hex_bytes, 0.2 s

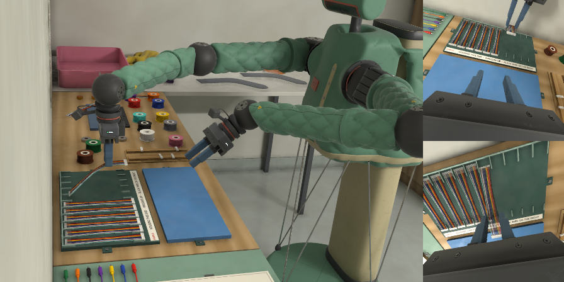R -240 637 1383, 1 100 0, -26 0 97, 24. L -3 625 1409, -74 64 -21, -27 0 96, 44. Base. Camera 1545, 3 37 93, 100 -9 0

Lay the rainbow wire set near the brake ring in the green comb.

7C6805935800800800FC08008008008008008009898007FF7FD
